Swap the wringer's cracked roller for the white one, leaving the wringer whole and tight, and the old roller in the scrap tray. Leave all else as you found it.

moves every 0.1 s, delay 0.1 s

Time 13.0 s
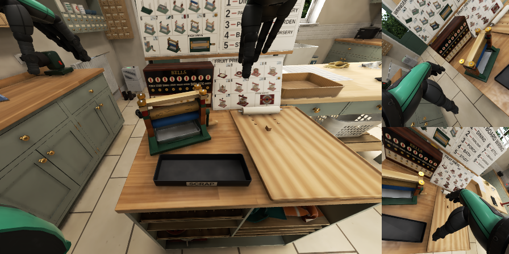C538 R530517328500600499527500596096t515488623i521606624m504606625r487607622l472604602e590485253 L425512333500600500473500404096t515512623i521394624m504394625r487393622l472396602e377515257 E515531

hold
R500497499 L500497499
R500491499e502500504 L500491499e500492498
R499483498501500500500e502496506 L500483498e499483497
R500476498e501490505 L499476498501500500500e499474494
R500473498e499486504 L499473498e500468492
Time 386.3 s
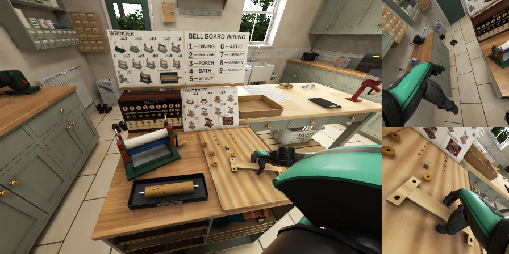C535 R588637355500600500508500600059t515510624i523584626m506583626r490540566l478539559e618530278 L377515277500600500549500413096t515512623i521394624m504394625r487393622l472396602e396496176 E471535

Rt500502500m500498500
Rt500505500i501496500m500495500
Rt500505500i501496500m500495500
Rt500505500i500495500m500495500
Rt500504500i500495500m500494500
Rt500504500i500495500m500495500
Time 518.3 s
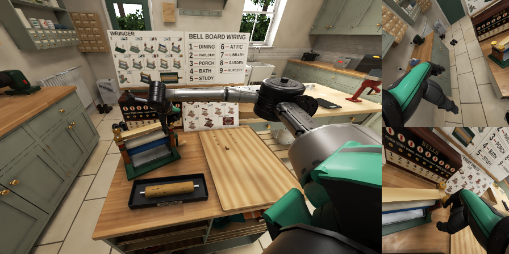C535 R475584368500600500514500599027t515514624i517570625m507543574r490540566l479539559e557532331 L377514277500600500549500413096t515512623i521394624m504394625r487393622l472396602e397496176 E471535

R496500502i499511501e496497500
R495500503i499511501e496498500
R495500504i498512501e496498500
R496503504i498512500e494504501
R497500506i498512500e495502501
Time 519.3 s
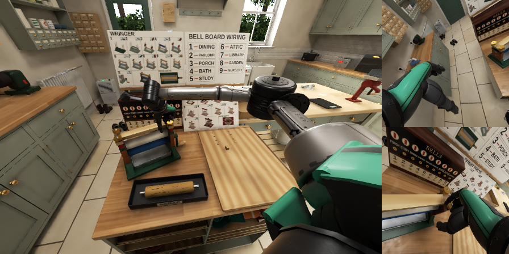C535 R471584371500600500513500599034t515514624i516582626m507543574r490540566l479539559e553532331 L377515277500600500549500413096t515512623i521394624m504394625r487393622l472396602e397496176 E471535

R506500507i498506499
R507500504i498503500
R507500502i499498500
R507499501i499496501
R507500500i499494500
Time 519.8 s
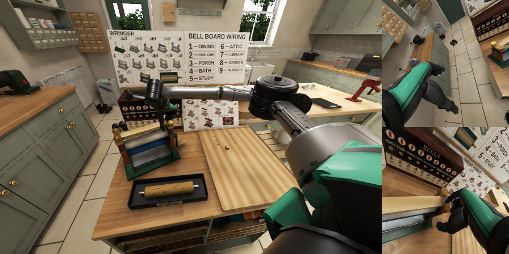C535 R473584373500600500513500599037t515514624i514589625m507543574r490540566l479539559e554532331 L377515277500600500549500413096t515512623i521394624m504394625r487393622l472396602e397496176 E471535

R506499499i500491501
R507500499i500490500
R507500498i500489500
R507500496i500488500
R507499495i500486500
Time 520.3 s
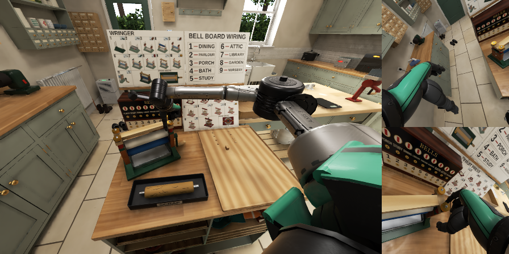C535 R476584373500600500513500599036t515514624i515587625m507543574r490540566l479539559e557532330 L377515277500600500549500413096t515512623i521394624m504394625r487393622l472396602e397496176 E471535

R507499494i499485499
R505499492i500483499
R502499491i501485499
R499500491i502485499
R497500491i503487499
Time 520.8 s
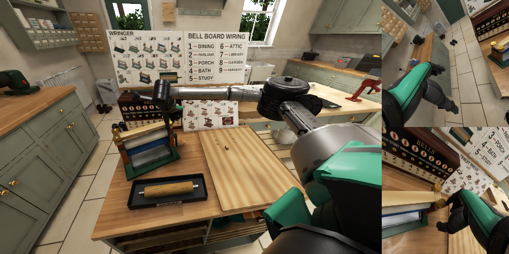C535 R479584372500600500514500599032t515514624i513579625m507543574r490540566l479539559e559532330 L377514277500600500549500413096t515512623i521394624m504394625r487393622l472396602e396496176 E471535

R495499492
R493499492
R492499492i503492499
R490499492
R489499493
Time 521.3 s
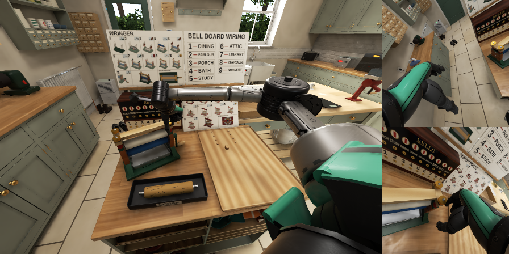C535 R478584369501600500515500599032t515514624i513578625m507543574r490540566l479539559e559532330 L377514277500600500549500413096t515512623i521394624m504394625r487393622l472396602e396496176 E471535

R498499499500500500500i504491499
R499499499500499500500i504491499
R497499499500498500500
Ri501502501
Ri501505501
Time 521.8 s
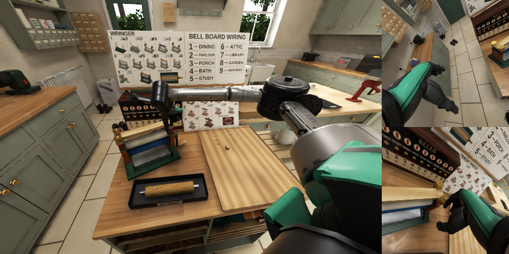C535 R479584369501600500515500599027t515514624i517568624m507543574r490540566l479539559e560532331 L377515277500600500549500413096t515512623i521394624m504394625r487393622l472396602e397496176 E471535

Ri500507502
Ri500509501
Ri499511501
Ri499512501
R500501502i499513501
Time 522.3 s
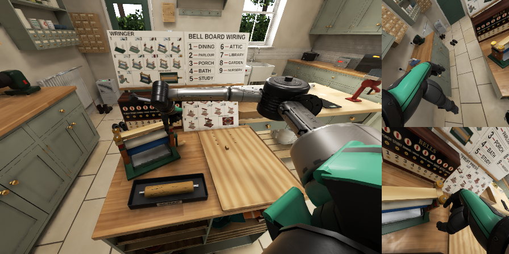C535 R478584368501600500515500599028t515514624i517571625m507543574r490540566l479539559e559532331 L377514277500600500549500413096t515512623i521394624m504394625r487393622l472396602e396496176 E471535

Ri499514501
Ri499515500
Ri499515500
R500499502500499500500t500498500i499516500
R501495501t500495500i500520499
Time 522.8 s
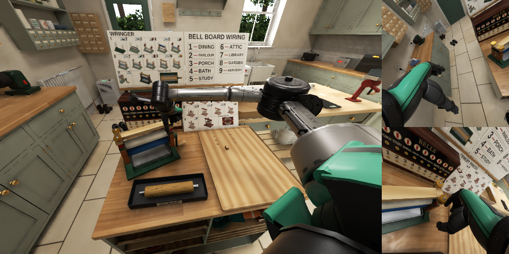C535 R479584368501600500514500599032t515514624i514578625m507543574r490540566l479539559e559532331 L377514277500600500549500413096t515512623i521394624m504394625r487393622l472396602e396496177 E471535

R501488500i501520499
R500479501
R501473501i501504500
R505471499i500491501
R511473498500497500500i500488501
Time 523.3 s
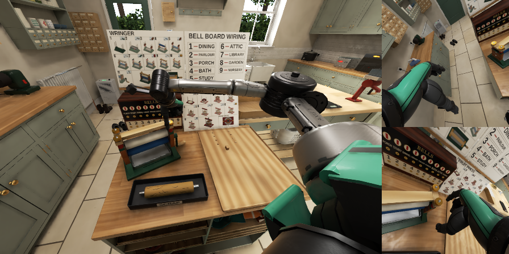C535 R480573367500600500514500599044t515509624i515594625m507543574r490540566l479539559e561528330 L377515277500600500549500413096t515512623i521394624m504394625r487393622l472396602e397496176 E471535

R518480499500490500500
R525487499500485500500
R531490500500483500500
R533491499500482500500
R534491499500482500500
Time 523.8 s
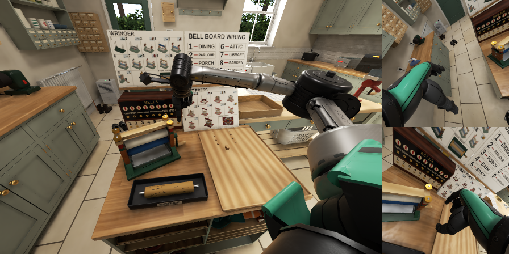C535 R493566367500600500488500599040t515509624i515585625m507543574r490540566l479539559e579527324 L377515277500600500549500413096t515512623i521394624m504394625r487393622l472396602e396496176 E471535

R533491499500483500500
R531491499500484500500
R525493499500487500500
R513496499
R504499500499498500500
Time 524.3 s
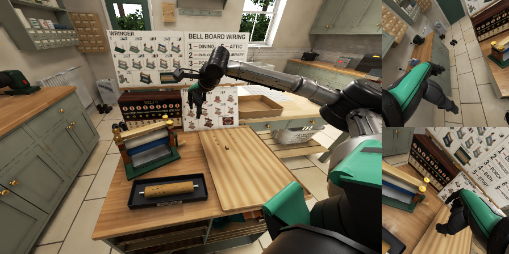C535 R506562367500600501465499594040t515509624i515585626m507543574r490540566l479539559e594530315 L377514277500600500549500413096t515512623i521394624m504394625r487393622l472396602e396496176 E471535

hold
hold
hold
hold
hold
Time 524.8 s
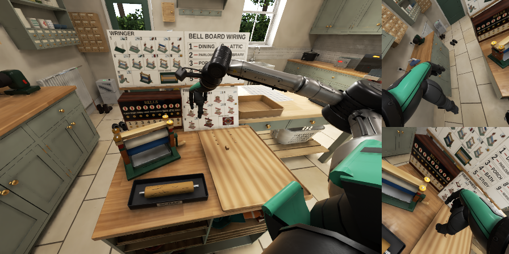C535 R506562367500600500464500593040t515509624i515585626m507543574r490540566l479539559e595530314 L377515277500600500549500413096t515512623i521394624m504394625r487393622l472396602e397496176 E471535

hold
hold
hold
hold
hold
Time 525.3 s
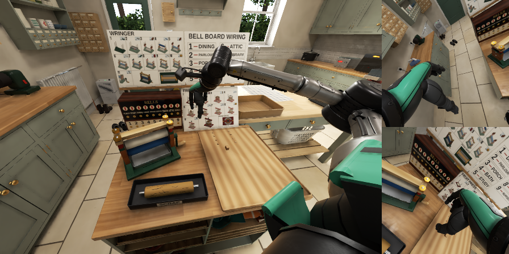C535 R506562367500600500464500593040t515509624i515585626m507543574r490540566l479539559e595530314 L377515277500600500549500413096t515512623i521394624m504394625r487393622l472396602e397496176 E471535

hold
hold
hold
hold
hold
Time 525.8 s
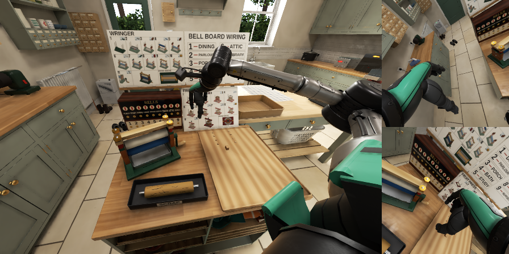C535 R506562367500600500464500593040t515509624i515585626m507543574r490540566l479539559e594530315 L377515277500600500549500413096t515512623i521394624m504394625r487393622l472396602e396496176 E471535

done
